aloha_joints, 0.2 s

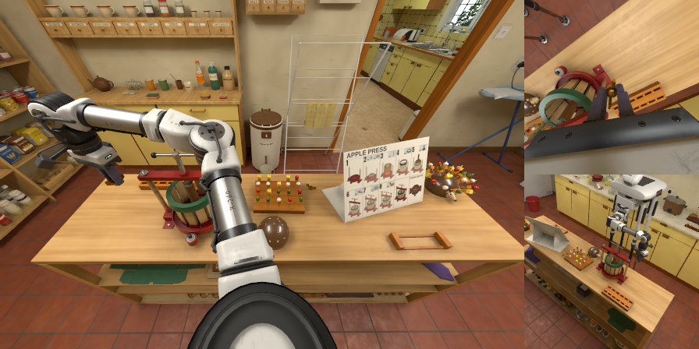R joints -12 105 -87 73 -77 97 -77, 634 459 275, 0 1 -100, 30 95 1, 19. Torso joints 671. Base. Head 0 44. Camera 252 0 667, 72 0 -69, 0 -100 0
[-0.205, 1.828, -1.516, 1.271, -1.339, 1.690, -1.339, 0.17, 0.671, 0.000, 0.000, 0.000, 0.000, 0.768]

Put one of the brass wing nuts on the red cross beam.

[-0.131, 1.885, -1.500, 1.257, -1.292, 1.729, -1.088, 0.00, 0.671, 0.000, 0.000, 0.000, 0.000, 0.768]
